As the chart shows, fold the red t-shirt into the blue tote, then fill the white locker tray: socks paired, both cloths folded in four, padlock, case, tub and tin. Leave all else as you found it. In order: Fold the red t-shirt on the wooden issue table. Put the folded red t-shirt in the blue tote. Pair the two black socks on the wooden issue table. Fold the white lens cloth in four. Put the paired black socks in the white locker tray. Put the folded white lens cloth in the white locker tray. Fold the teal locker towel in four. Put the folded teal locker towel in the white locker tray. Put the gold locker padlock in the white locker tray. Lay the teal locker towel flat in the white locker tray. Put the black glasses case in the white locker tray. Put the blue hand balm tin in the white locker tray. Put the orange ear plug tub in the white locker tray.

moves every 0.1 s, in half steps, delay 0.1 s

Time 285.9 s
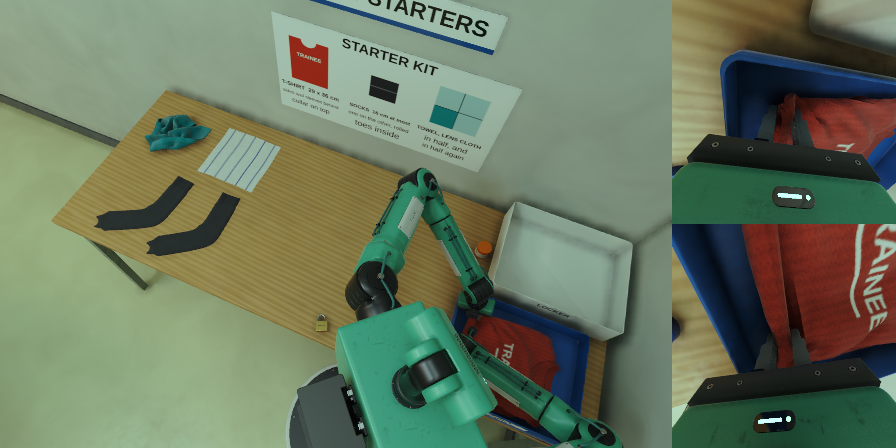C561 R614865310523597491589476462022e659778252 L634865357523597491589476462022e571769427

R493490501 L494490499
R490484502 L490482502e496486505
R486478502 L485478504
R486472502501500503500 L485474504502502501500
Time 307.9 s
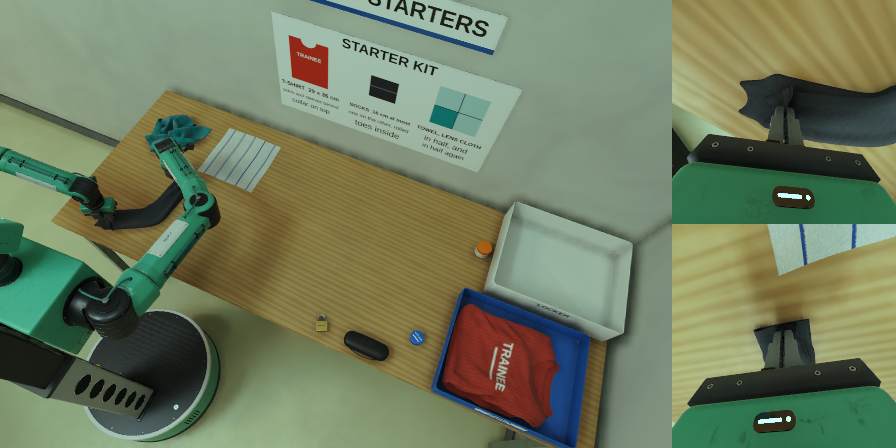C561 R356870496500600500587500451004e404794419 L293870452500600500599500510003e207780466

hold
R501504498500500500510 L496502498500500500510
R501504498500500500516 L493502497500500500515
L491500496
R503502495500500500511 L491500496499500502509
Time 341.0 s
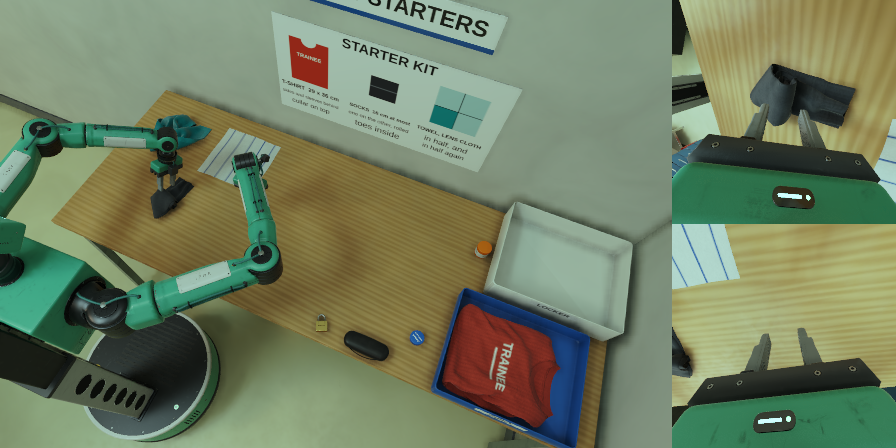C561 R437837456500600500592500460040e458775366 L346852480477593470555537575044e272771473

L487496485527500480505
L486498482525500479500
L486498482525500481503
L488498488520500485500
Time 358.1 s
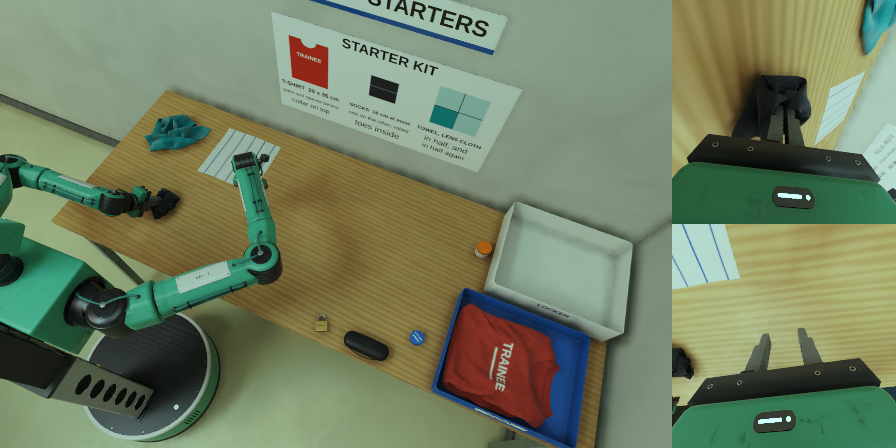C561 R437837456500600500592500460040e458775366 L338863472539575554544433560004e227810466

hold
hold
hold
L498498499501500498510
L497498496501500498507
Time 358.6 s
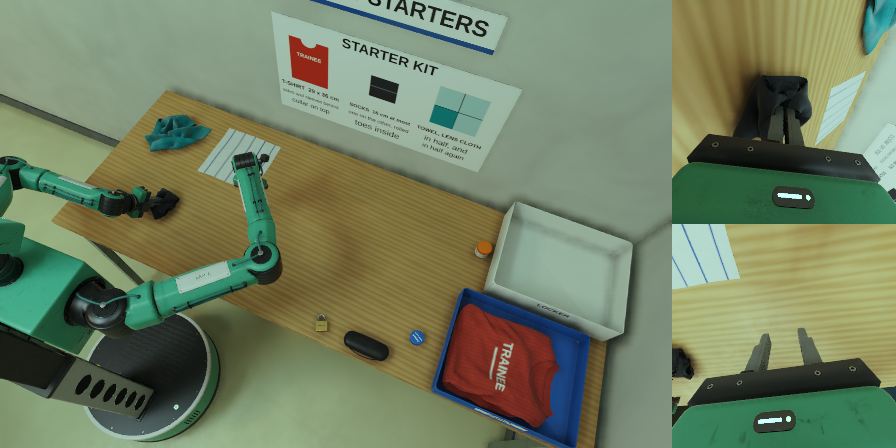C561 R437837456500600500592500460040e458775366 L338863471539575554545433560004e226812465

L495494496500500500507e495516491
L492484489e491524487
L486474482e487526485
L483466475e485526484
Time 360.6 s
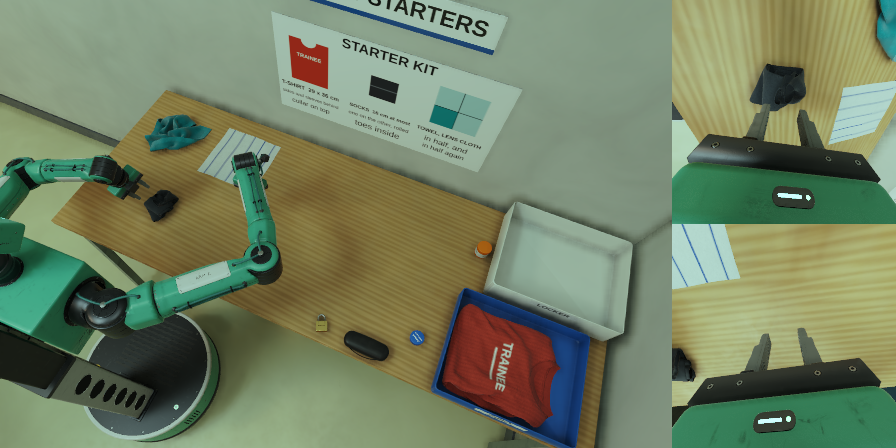C561 R437837456500600500592500460040e458775366 L333837464517596524557471577041e236814466

hold
B502498500
B509490498
B518478497
L504500500 B528467495
B534459494
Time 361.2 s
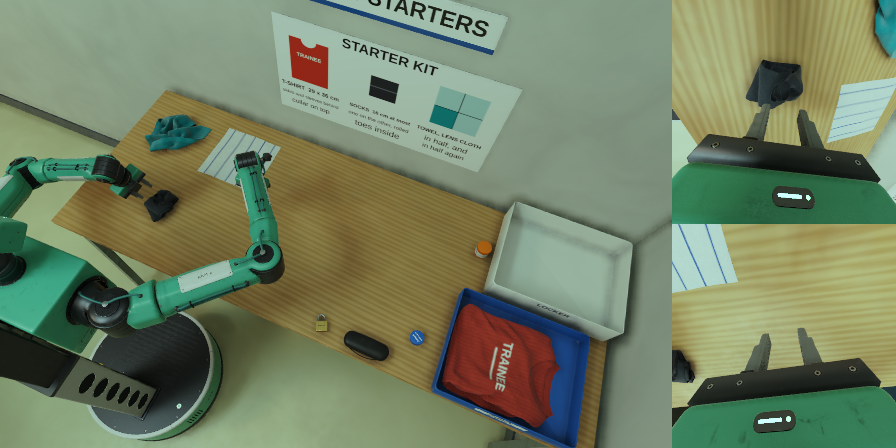C561 R441836457501600500592500460040e463775367 L337836466518595524557470577041e242814468

B538454493
B539453494
B537456494
B532462494
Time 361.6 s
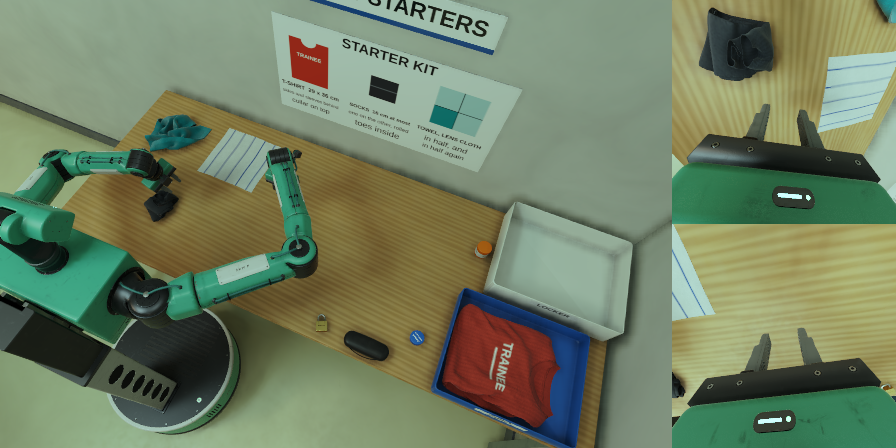C561 R467838462500600500591500458040e486775372 L364837473518596523558471576041e267814476

B525470495
B516481497
hold
hold
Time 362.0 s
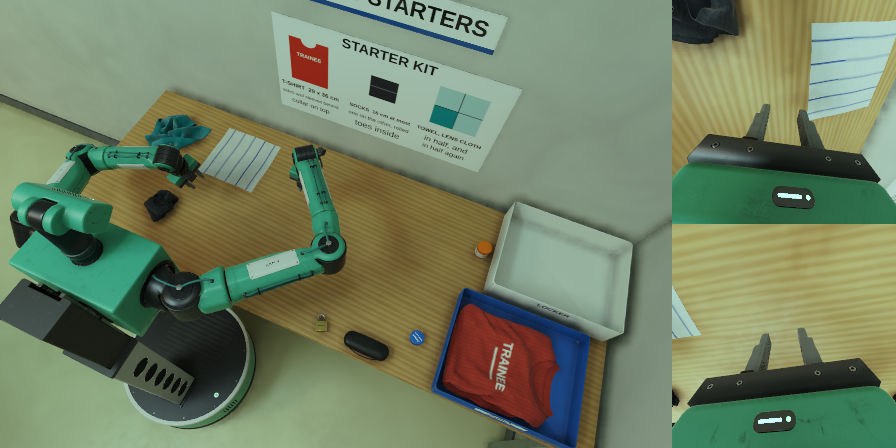C561 R486838465499600500590501457040e503775374 L382837477518596523560471575041e285814482

hold
hold
hold
hold
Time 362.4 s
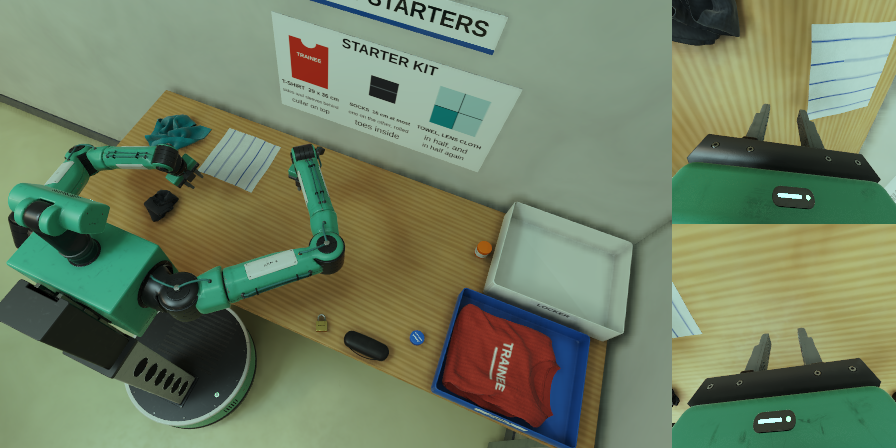C561 R484837465500600500590500457040e503775374 L380837477518596523559470575041e285814482

hold
hold
hold
hold
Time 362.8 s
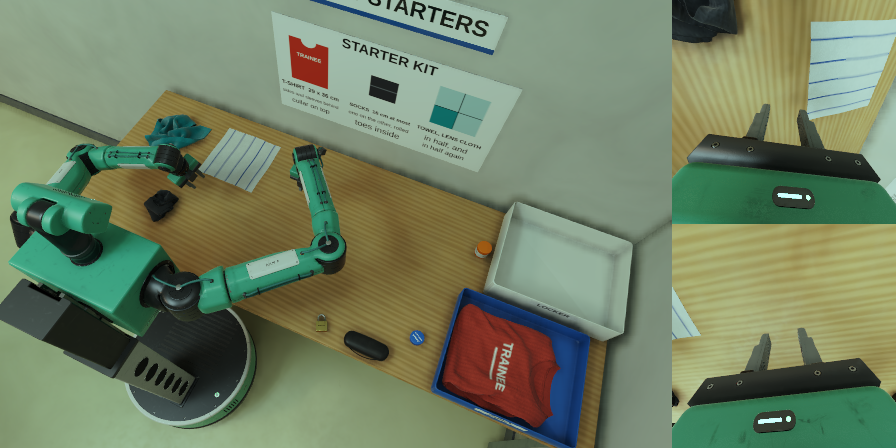C561 R485837465500600500590500457040e503775374 L381837477518596523559471575041e285814482

hold
R494498499500496500500 L497500501500506500500
R488500501500494500500 L494500504501512503500
R478500505500488500500 L491500509502520505500
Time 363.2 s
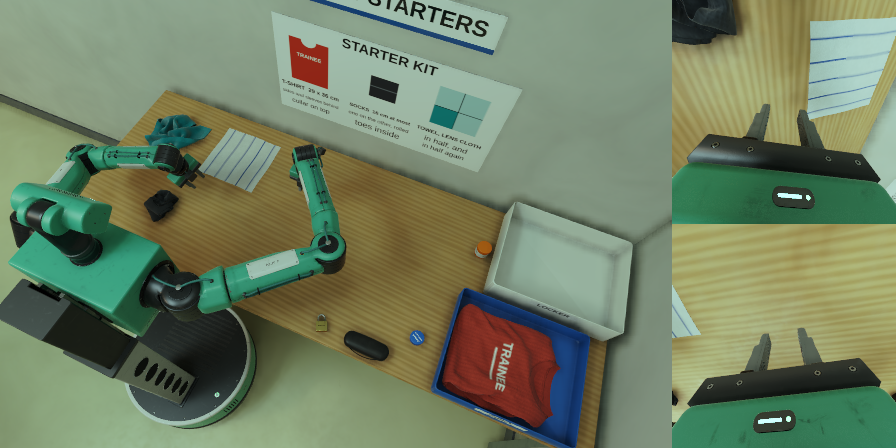C561 R485837465500600500591500458040e503775374 L381837477518596523562471573041e285814482

R472502507500484500500 L491500514501528507500
R470502508500482500500 L491500515501532507500
R471502506501482498500 L489500515501532507500
R472502507501482498500 L489502515501532507500
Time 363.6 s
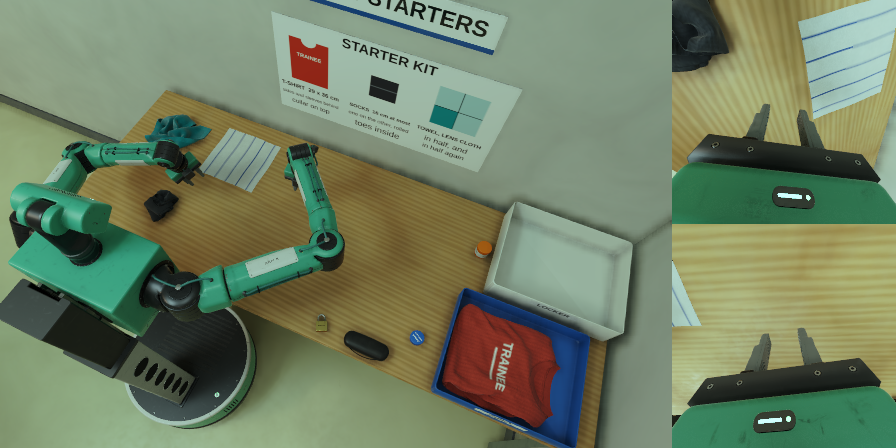C561 R479838467500600500595500469040e502776377 L380837480518596520576474559041e282812483

R472504507500482500500 L489502515500532509497
R470504508500482500500 L491502515500532509500
R470504508500482500500 L491502515501532507500
R472502507500482500500 L489502515501532507500
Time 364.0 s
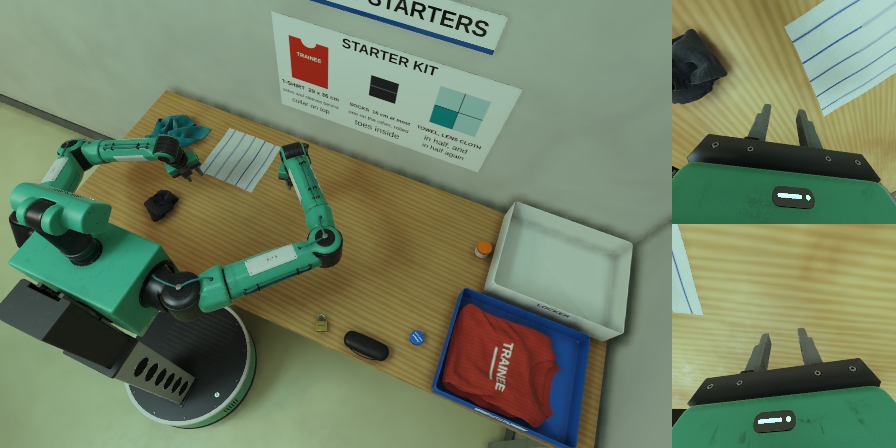C561 R474839469500600500598500481040e501776380 L378838484516597516589479540038e280809484

R471502506500482500497 L489500515501534507500
R470502508500482500500 L489500515501532507500e491482505
R470502508500482500500 L489502515501532507500
R472502507500482500500 L491502515500532509500
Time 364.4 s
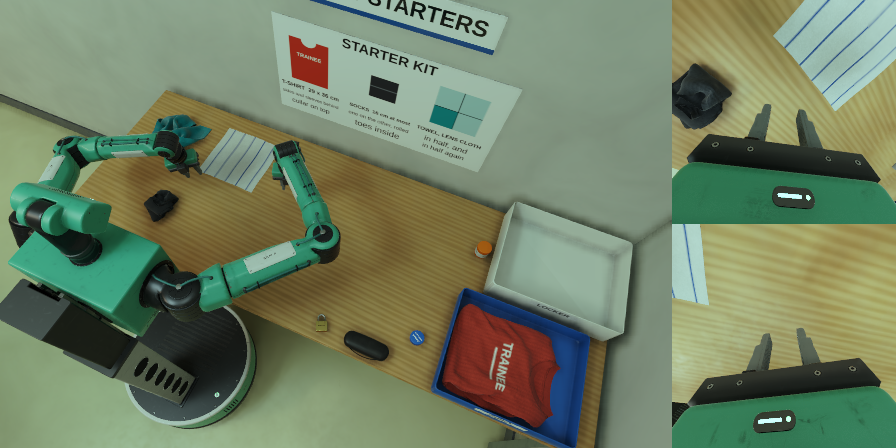C561 R468840471500600500600500495037e499777383 L376839487514598513597483517038e277806484

R472502507502482501500e490496522 L489502515500532509500
R472502507502482501500e491496520 L489500515501532507500e502498501
R472502507501482498500 L489500515501532507500e496486503
R471502506501480498500 L491500515501532507500
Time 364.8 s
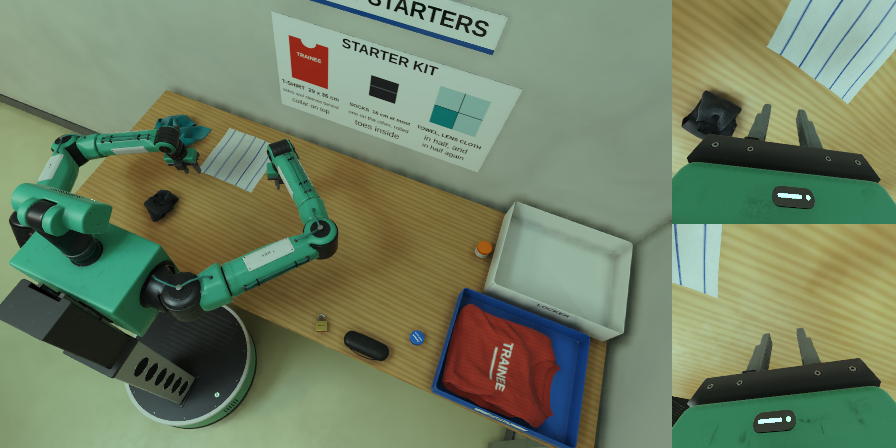C561 R463841473499600500600500508037e498777387 L374839491511599511599489494038e276805485

R471504506500482500500 L489502515501532507500
R472504507500482500500 L489502515501532507500
R472504507500482500500 L491500515501532507500
R471502506500482500500 L491500515501534507500
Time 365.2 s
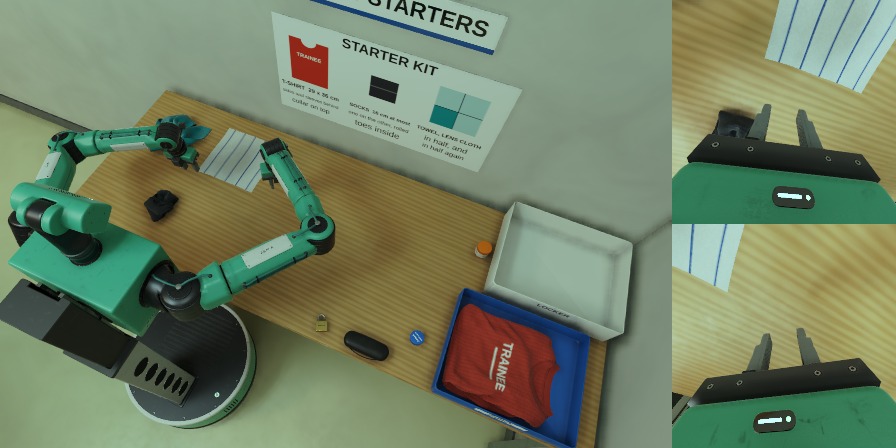C561 R457842475500600500598500521037e496777390 L372840494508599509595495471038e275801485

R472502507500482500500 L491502515502534510497
R472502507500482500500 L489502515503532508500
R472504507500482500500 L491504514501532507500
R472506507500482500500 L494506513500532504500
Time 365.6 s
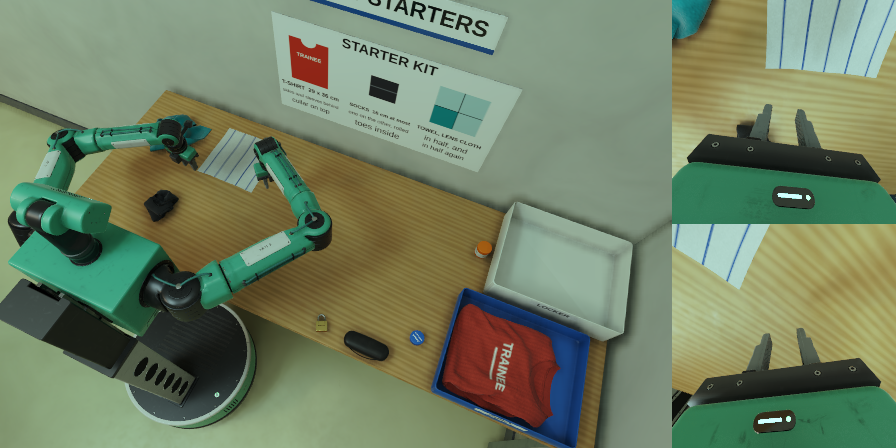C561 R451843476500600500594500534037e493778394 L370841498505600508586500449035e275799486

R474506508501482498500 L498506510498532504500
R474506508503480499500 L498508510499532502500
R475508506502480501500 L498510508499534502500
R475508506500482500500 L498510508501534503500
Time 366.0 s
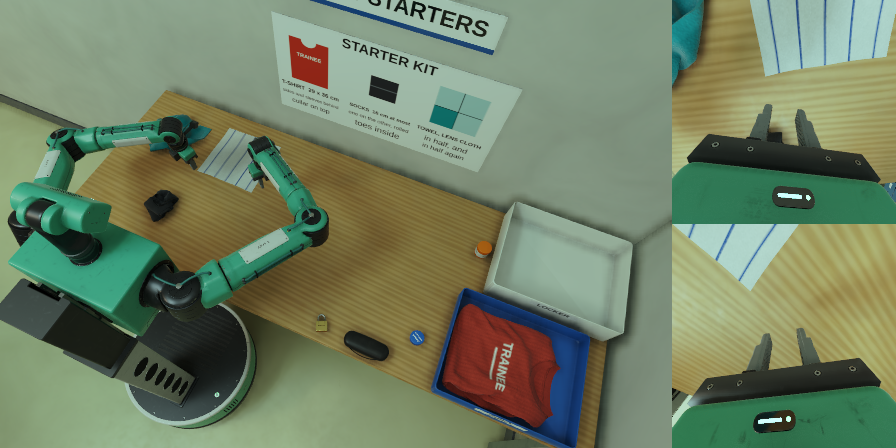C561 R446845478500600500588500547037e491779398 L370843500504600506571502430035e275799486

R475508506500482500500 L500508509501534503500e505494503
R477508507500482500500 L500508509499532502500e505494503
R477508507500482500500 L498510508499532502500e504496502
R475506506500480500500 L499510506499534502500
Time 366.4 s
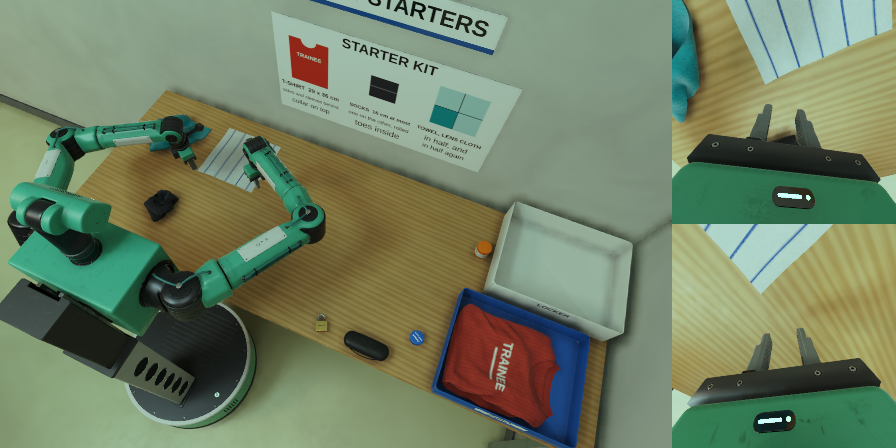C561 R442847480500600500582500558037e489780401 L370845503504600505552502415035e275798486

R475506506500480500500 L498510508499534502500
R477508507500482500500 L500510509499532502500
R476508509502482501500 L500510509499532502500
R475508506502482501500 L500510509499534502500
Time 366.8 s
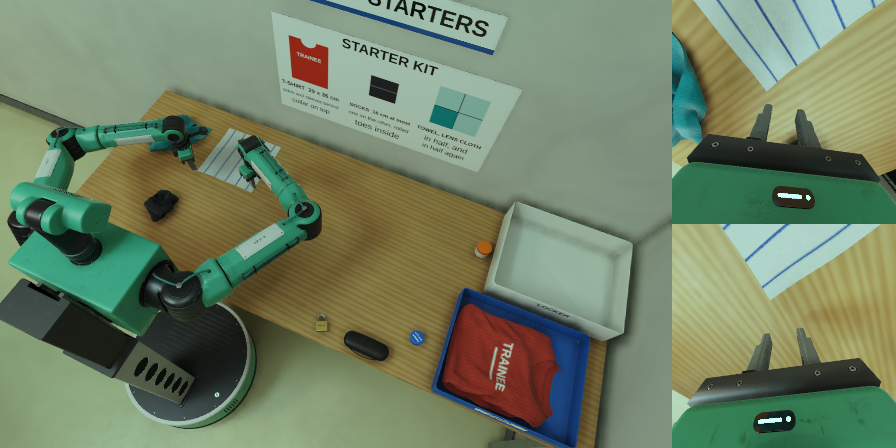C561 R437849482500600499573500569037e486781404 L370848505503600503530502405035e276797487

R475506506501482498500e481500522 L499508506499534502500
R475508506501480498500e482502520 L499508506499534502500
R477506507500480500500e483504518 L498510508499532502500
R475508506500482500500e483506517 L500510509499532502500
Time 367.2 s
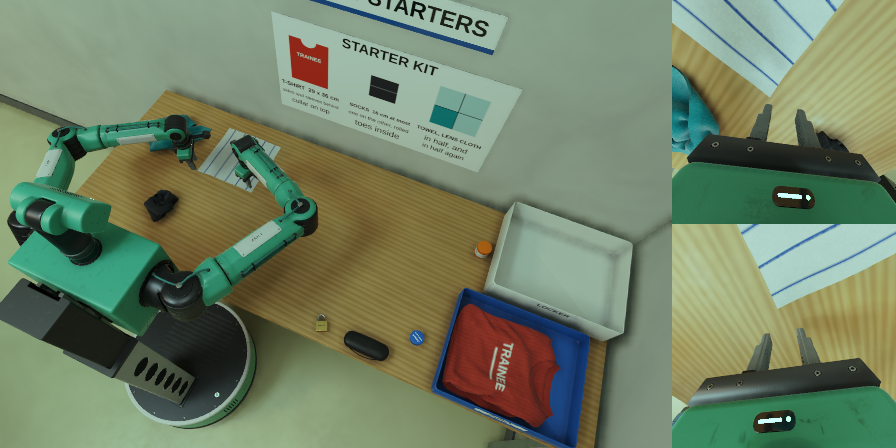C561 R432851484500600500562500578037e483782408 L370850507502600502505501400035e277797487

R476508509500482500500 L500508509499534502500
R477508507500482500500 L498508508499534502500
R475508506502480501500 L498510508502532501500
R475508506502482501500 L498510508502532501500
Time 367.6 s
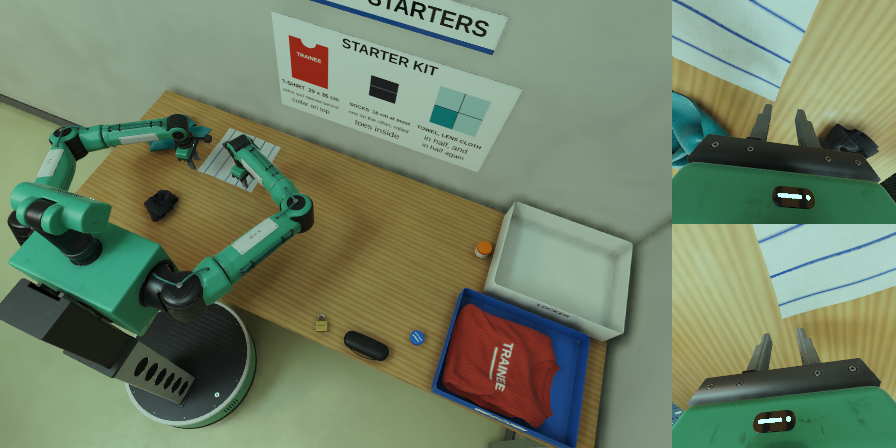C561 R427853486500600499551500586037e479783411 L370852509501600500481500402035e278797487

R478506505500482500500 L498508508499532502500
R483504503500486500500 L499506506499524502500
R490502502500490500500 L501504503499516502500
R496500500 L500500500500508500500
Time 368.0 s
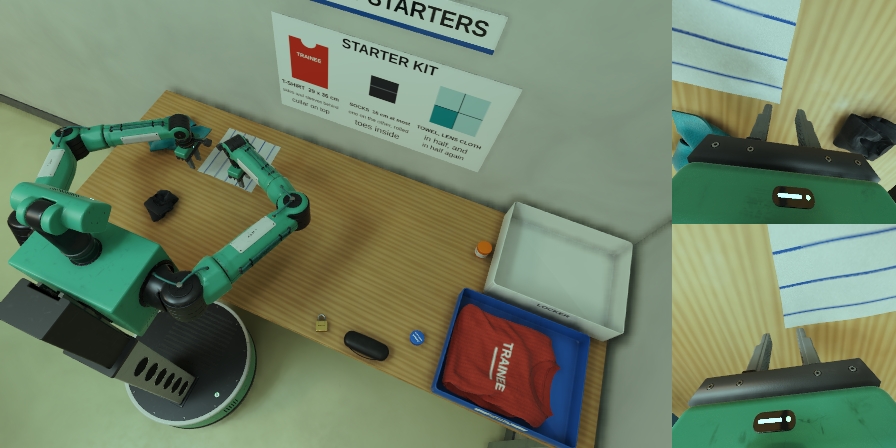C561 R423854488500600500541500591037e477784414 L369854511500600500462500407035e279797487

hold
R499498497
L501498498
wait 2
L502498496
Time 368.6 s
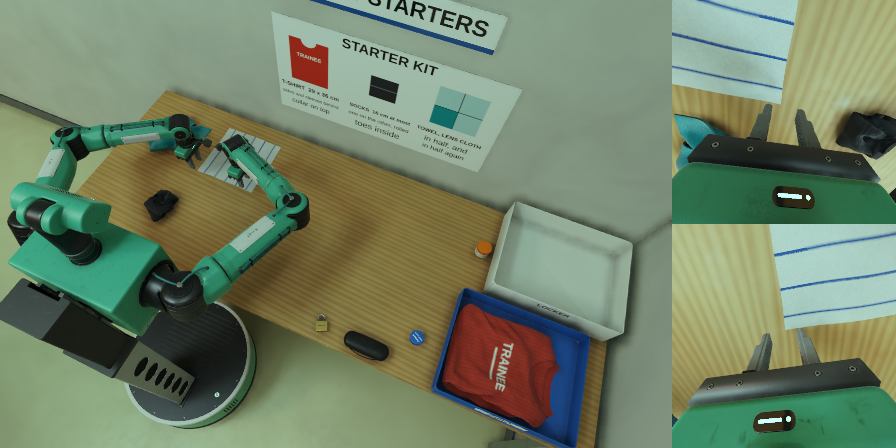C561 R422855488500600500540501592037e476784414 L370855511500600500460500408035e279798487

R502498496 L504496497
hold
hold
hold
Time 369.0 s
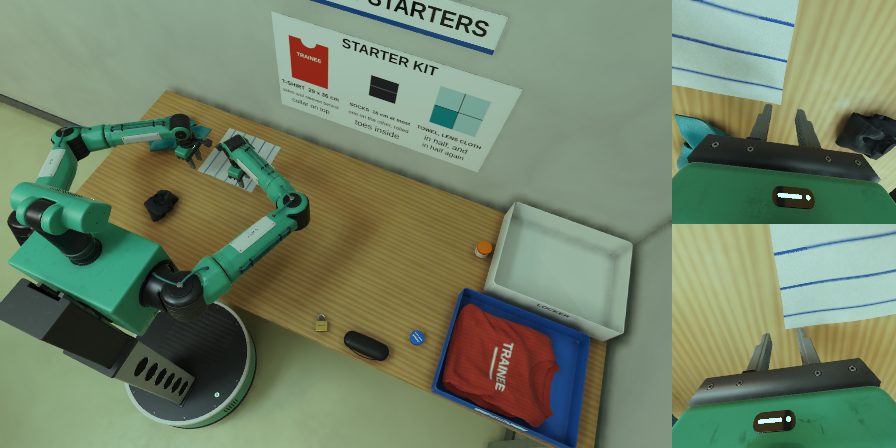C561 R423855488500600500540501592037e476784414 L370854511500600500460500408035e279797487

R501508498 L500508500e506500501
R504520502 L501520503e509506500
R505538504 L501538507e510514498
R506550505 L502550510
R506552505 L500552509
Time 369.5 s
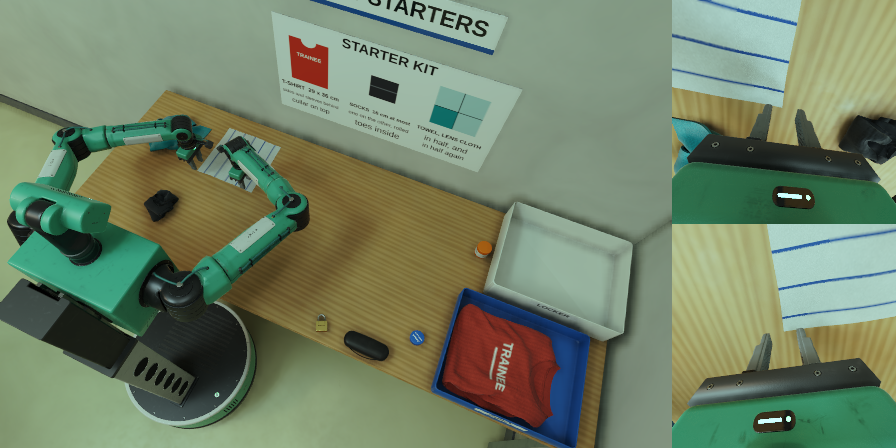C561 R423859488500600500540501592037e476786414 L370859512500600500460500408035e280799487

R507544503 L501544507
R504534502 L501532503
R501524498 L500524500
R501514498 L499516497
